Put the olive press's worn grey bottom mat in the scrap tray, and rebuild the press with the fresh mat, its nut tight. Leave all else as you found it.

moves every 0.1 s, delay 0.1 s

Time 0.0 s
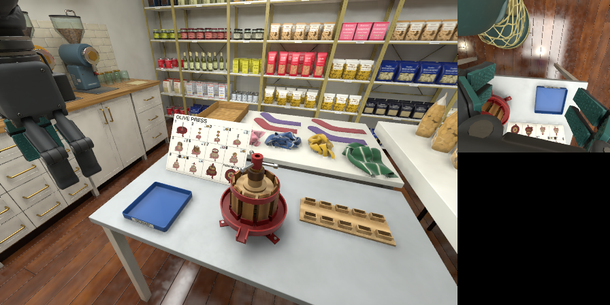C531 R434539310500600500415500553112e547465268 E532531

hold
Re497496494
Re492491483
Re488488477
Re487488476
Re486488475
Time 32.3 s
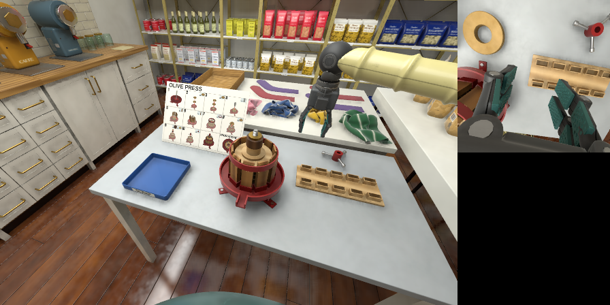C540 R571585394500600500591500459063e650533304 E511540

R454479482500499501504e483484511
R455479483e482485512
R454479483e480484512
R455480483499500500500e478482512
R455479482499500500503e477482512
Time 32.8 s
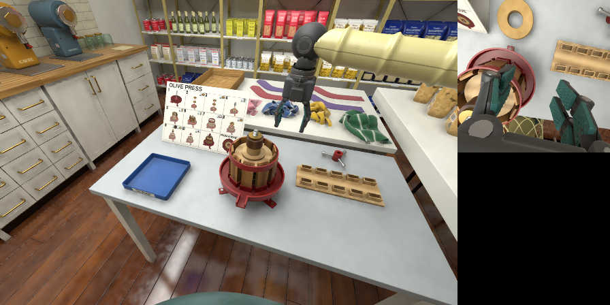C540 R546573384500600501591500459067e639524310 E511540

R455478482e476482512
R457482483e476484511
R462494486500499501500e479490511
R470507489e484497511
R483517493e493504508
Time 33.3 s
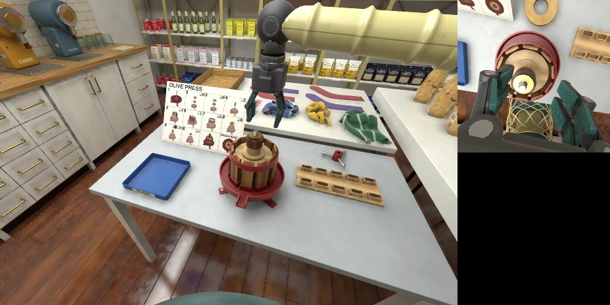C540 R523566375500600500592500460070e627517317 E511540

R495521497500500500503e500509505
R501514500e502507502
hold
hold
hold
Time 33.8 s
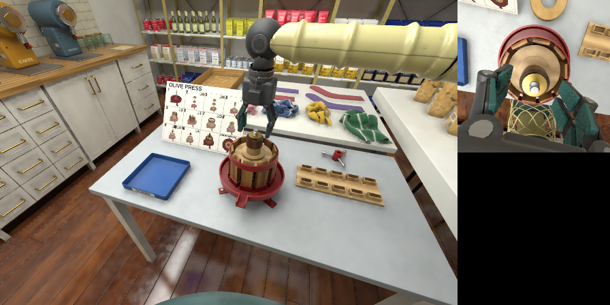C540 R520573374500600500592500460073e627519318 E511540

hold
hold
hold
R500507499
R501514498
R501518498
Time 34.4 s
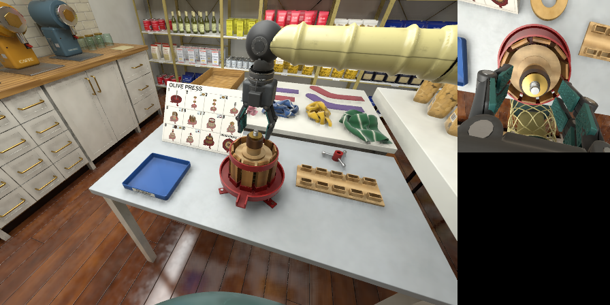C540 R520576373500600500592500460073e628520318 E511540

R500519499
R499518500e502511505
R499515500e501510505
R500509500e501505502
Re501501500
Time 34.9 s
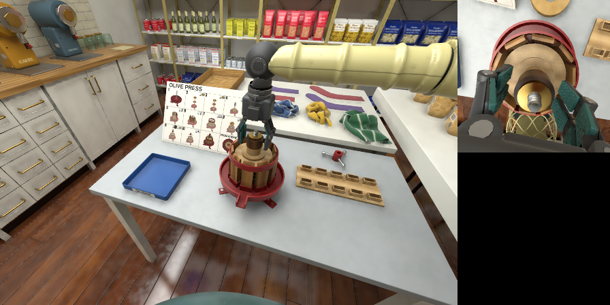C540 R520584373500600500592500460073e629524320 E511540

hold
R499500500499500500460
R499500500499500500460
R500500500500500500460
R500499500500500500460
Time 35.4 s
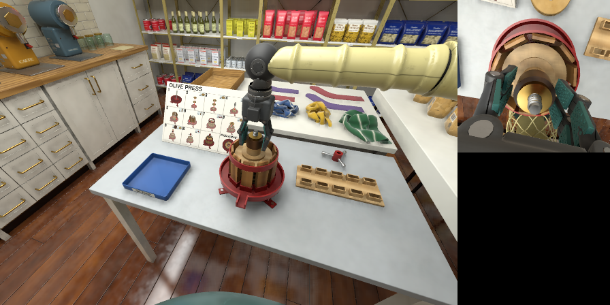C540 R520584373500600500592500460051e629524320 E511540

R500500500500500500490
R499500500500500500490
R499500500500500500490
hold
R500500500
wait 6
R501500500
hold
hold
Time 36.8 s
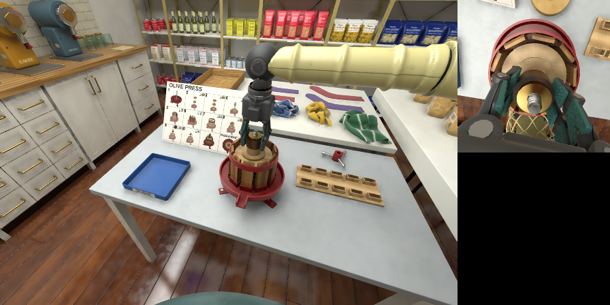C540 R521584373500600500592500460050e629524320 E511540

hold
R500486500
R500471500
R499459500e497484493
R499454500e495483494
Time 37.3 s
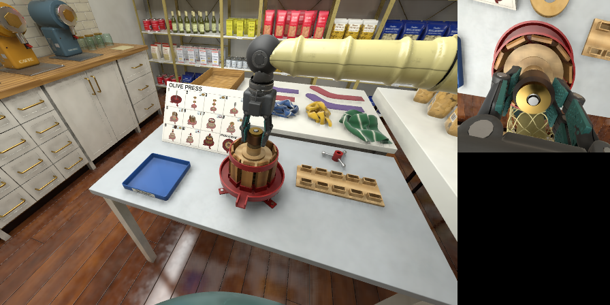C540 R521576373500600500592500460050e628519318 E511540

R498455500500504500500e494481493
R494463499500509500500e491480494
R483489497500512500500e486487502
R471513495500514500500e481493510
R463528494500516499500e476497515
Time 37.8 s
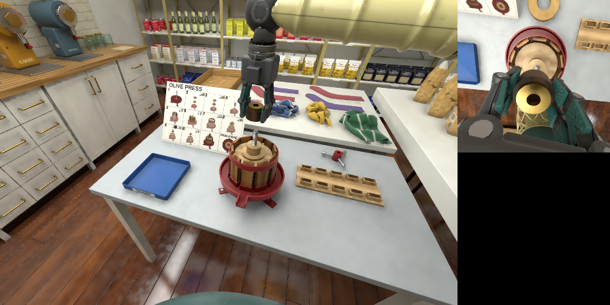C540 R515561372499600500585500447050e621511318 E511540

R460532492500517500500e472498516
R458534491500517500500e471499517
R459533492500516500500e469500517
R459533492500513501500e468502517
R459534491501509501500e467504518
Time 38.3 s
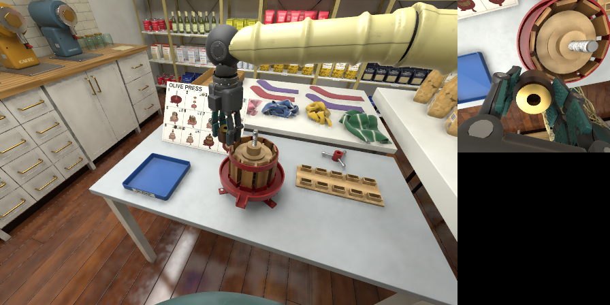C540 R493579368501600499564499424050e604511327 E511540

R459533492501505501500e466507519
R459535492e465510519
R464539493e468514518
R471543494e472517517
R481547496e480521515
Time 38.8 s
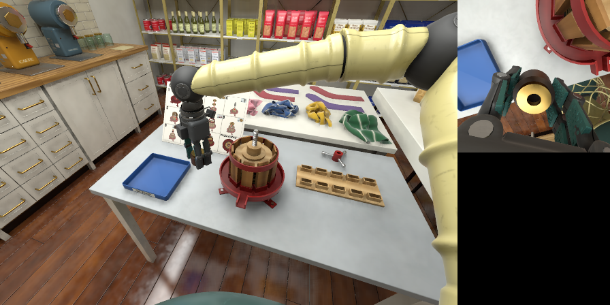C540 R472600364500600500559500419050e585517337 E511540

R490551498e486524514
R496553499e491525513
R499552499e493525512
R500546499e494523510
R501537499e496518507
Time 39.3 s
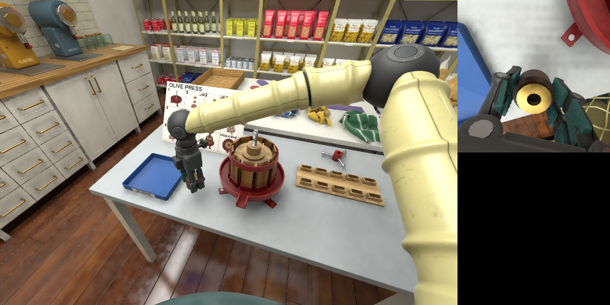C540 R468628363500600500559500419050e579530344 E511540

R501525499e497513505
R500516499
R500507500
hold
hold
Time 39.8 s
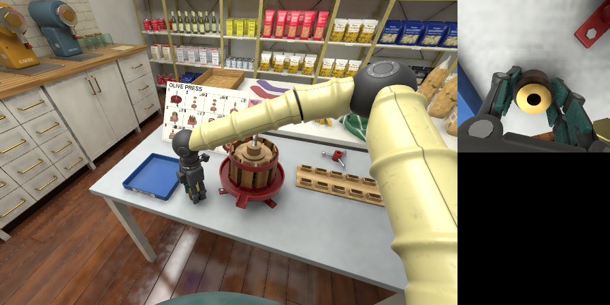C540 R468639363500600500559500420050e578534346 E511540

R500501500500500500517
hold
hold
hold
hold
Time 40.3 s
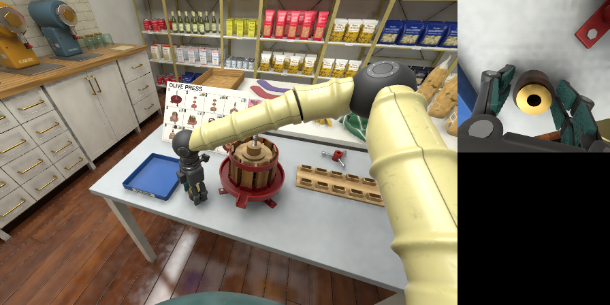C540 R468639363500600500559500420067e578534346 E511540

hold
R500486500
R500472500e504486494
R500459500e507481492
R500452500e507478490
R502447501e508475488
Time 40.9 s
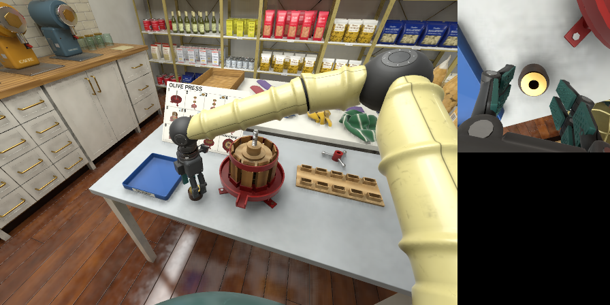C540 R468622363499600500559501420067e581526342 E511540

R504448501e510477488
R512450503e516478486
R522454505e523481484
R532458506e530485483
R537463507e534488482
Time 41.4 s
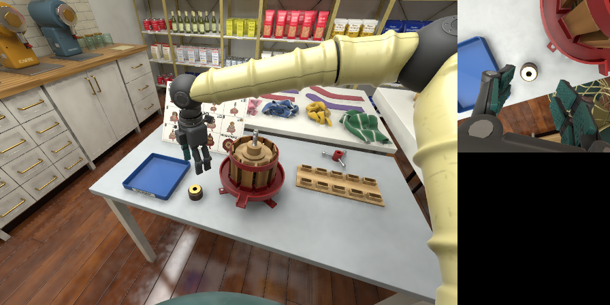C540 R477595365499600500559501420067e592514334 E511540

R539465508e534489481
R539466508e532491481
R539465507499498499500e531492481
R539465507500496499500e530494481
R539466508500491499500e529497482
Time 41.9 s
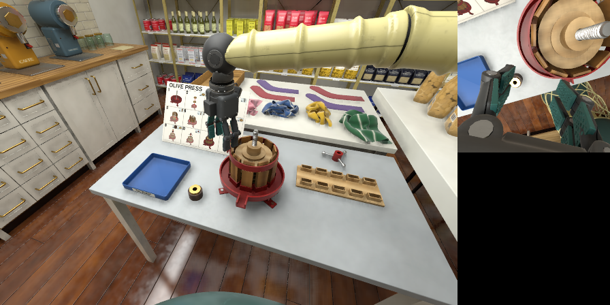C540 R499575369499600500562501421067e611510323 E511540

R539466508500486499500e527500483
R538469508500484500500
R534477507499484500500
R526496506499483499500
R517516504500482499500e515518501
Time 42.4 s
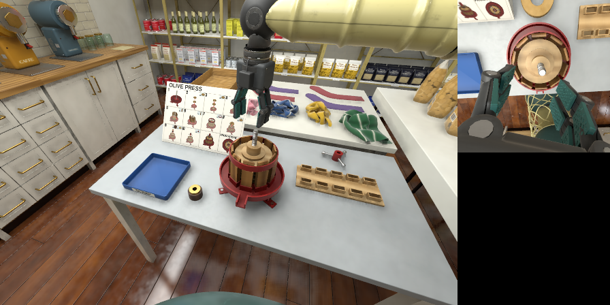C540 R518562373499600500582500443067e624512315 E511540

R508534502500484499500e511524507
R503543500500486500500e507524509
R500538500500490500500e504519508
R500528499500495500500e503513505
R499515499e501507503
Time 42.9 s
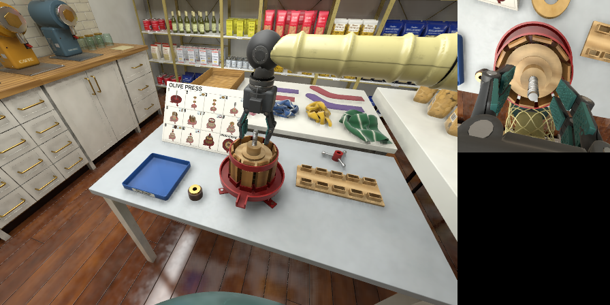C540 R521581373500600499593500463067e629523319 E511540

R499505500
R499500500
hold
R500501500
R500508500
R499516499
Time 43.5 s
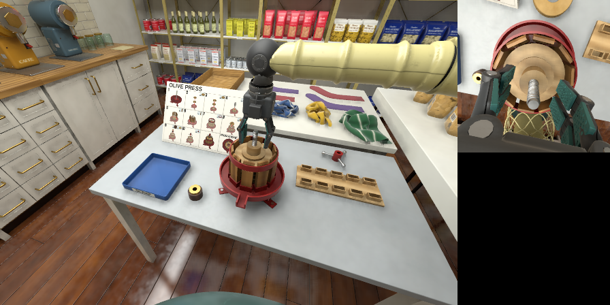C540 R521583373500600500593500463067e629524319 E511540

R499520500
R500519500e501510504
R500511500e501508503
hold
hold
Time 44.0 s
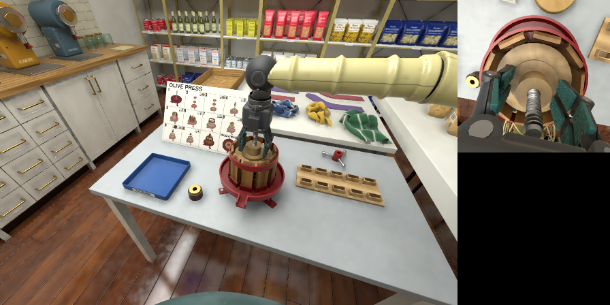C540 R521591373500600499593500463067e629527321 E511540

R499500499501500500460
R500500500501500500460
R500500500500499499460
R500500500500500499460
R499500500500500500490
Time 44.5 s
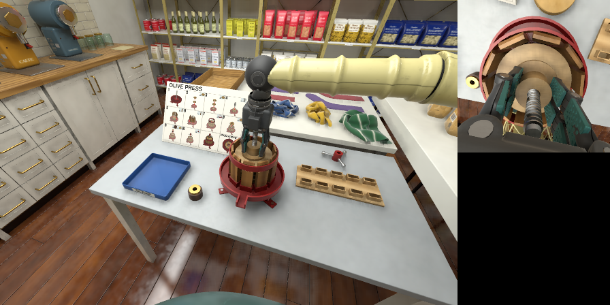C540 R521591373500600500593500464045e629527321 E511540

R500500500500500500490
R500500500500500500490
hold
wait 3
R499486500
R499471500e498488496
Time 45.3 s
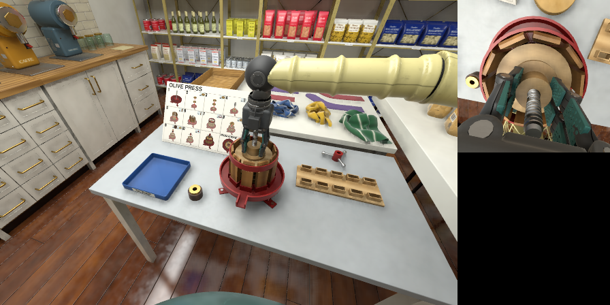C540 R521591373500600500593500464044e629526320 E511540

R499458499e497484494
R500452500e496482493
R500451501e495480492
R500451501e494479492
R500449500e493479492
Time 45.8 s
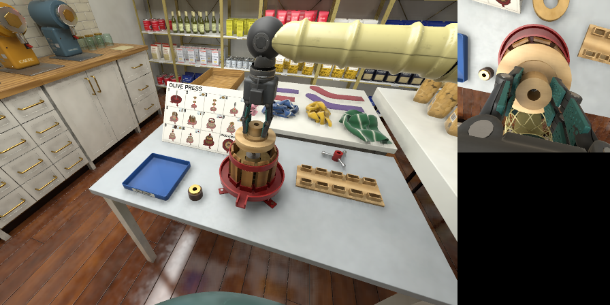C540 R520566373500600500593500464044e627516316 E511540

R503453503e494482493
R516475514e502495495
R530503525e511509498
R537520530e516518499
R538524531e516519499
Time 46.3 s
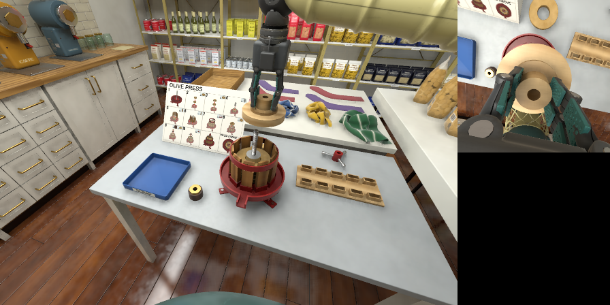C540 R530554381500600500593500464044e630516314 E511540

R536524530e514518499
R537524530e513519500
R538525530e512519501
R538525530e510518501
R536524530e508517502
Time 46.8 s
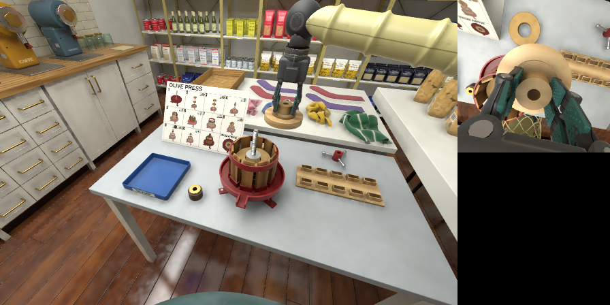C540 R550568398500600500593500464044e637526314 E511540

R536524530e507517502
R537524531e505516503
R538525530e504517504
R537525530e503516505
R536526530e501516506
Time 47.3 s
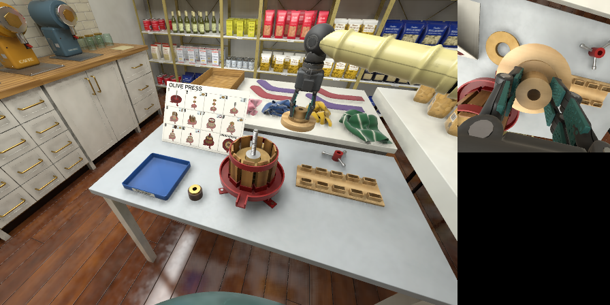C540 R571581415500600500593500464044e639536316 E511540

R532531527e500517507
R527538523e501520506
R518545516e502522506
R510550508e503523505
R503552503e504524503
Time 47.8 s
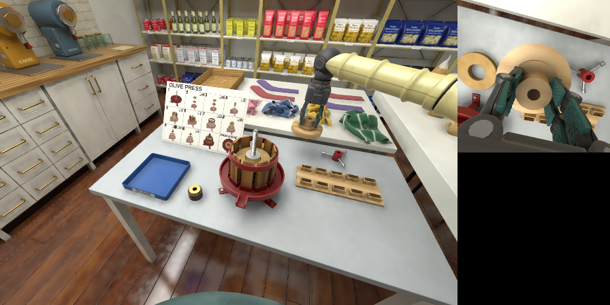C540 R586603427500600500593500464044e640547319 E511540

R500551500e504523502
R498545499500500500500e502521503
R498537499
R498526499
R499515499
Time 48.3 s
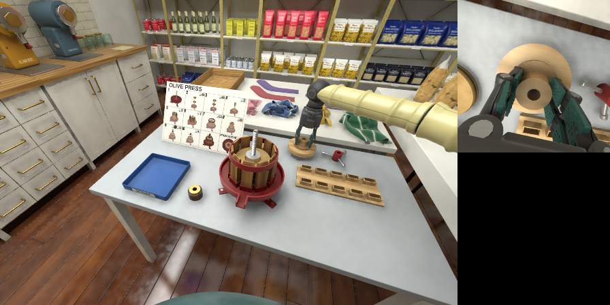C540 R587628428500600500593500463044e641557321 E511540

R499506499
hold
hold
R500499500
hold
hold
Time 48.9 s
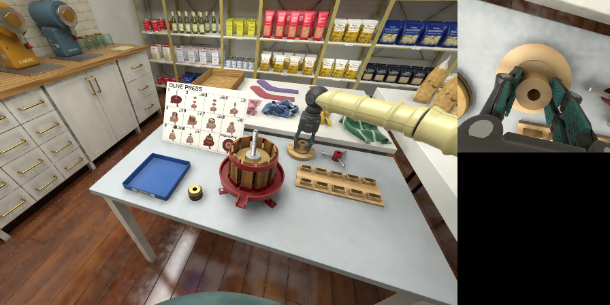C540 R587629428500600500593500463044e641557321 E511540

hold
R499500500500500500516
hold
hold
hold
hold
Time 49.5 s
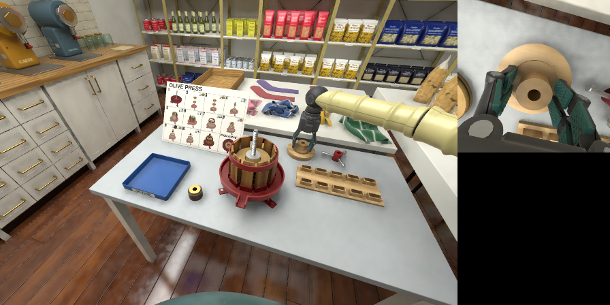C540 R587630428500600500593500463060e641557321 E511540

hold
R499488500
R499474499500500500497
R499459499500501500500e499483498
R498453498500502500496e499481497
R492454490500503500500e502479493
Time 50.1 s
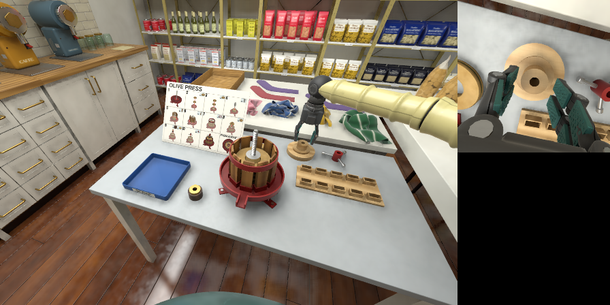C540 R586617427500600500593500463055e641553320 E511540

R483459478500504500497e505479490
R475468469500504500500e507482488
R471477463499504500497e507486489
R469482461499503500500e506485489
R468481461499503500497e505484489
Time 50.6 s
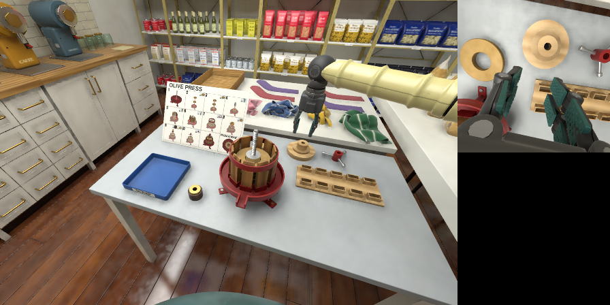C540 R573598410500600501590500456048e645540313 E511540

R468481460499504500500e504487491
R468482460499504500496e503488492
R468482459499503501500e502487492
R467481460499503501497e500486493
R468481461499504500500e498485495
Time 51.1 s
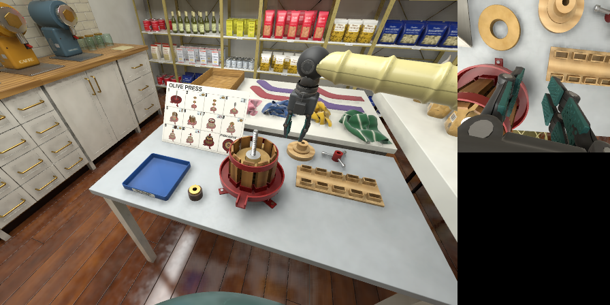C540 R556587388500600501587500450037e646532308 E511540

R467481460499504500497e496484496
R468482460499503500500e495484497
R469484460499503500496e494484498
R472493465499504501500e494488499
R477505472499504501500e495495502
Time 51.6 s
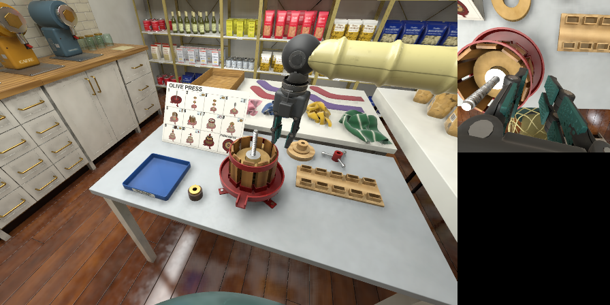C540 R539579367500600501583500444030e644524306 E511540

R486516484e498503504
R495522494499501500500e500508505
R499516499499501500500
hold
hold
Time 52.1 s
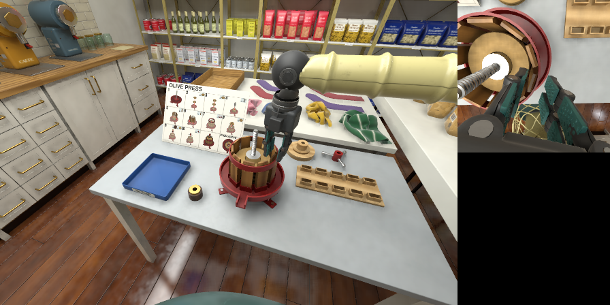C540 R535586362500600500581500442030e643525308 E511540

hold
R500509500
R500517500
R500519500
R499517501
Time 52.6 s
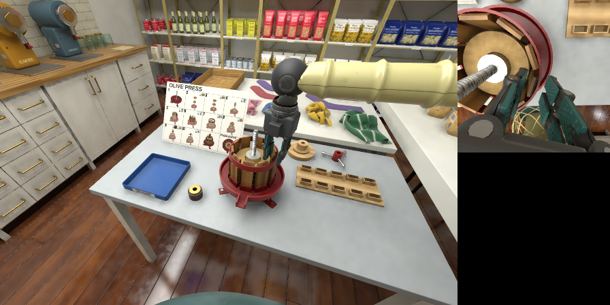C540 R536592362500600500581500442030e643527308 E511540

R496511503
R492505505e495505508
R490501506
R491500505
R494500504
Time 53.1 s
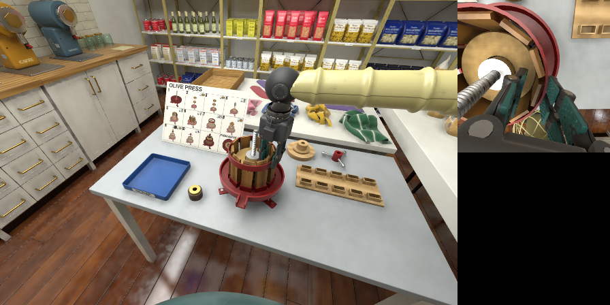C540 R532595365501600499581499442032e640529312 E511540

R495499503
R496495503
R496490503
R495485503
R495485502
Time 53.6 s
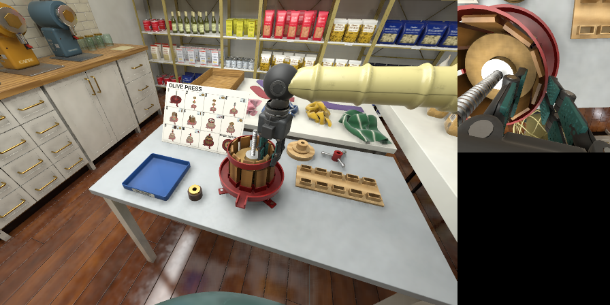C540 R532592365501600499581499442032e639527312 E511540

R495487503
R495488503501500501490
R497492501e501501499
R499498500501500501486
R501503499
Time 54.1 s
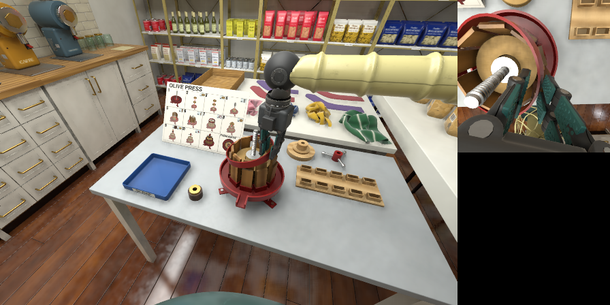C540 R532587365501600500581499441016e639525311 E511540

R501502499501499501493
R501502499500499501500
R502502499
R501501500501501501494
R500500501501501501494
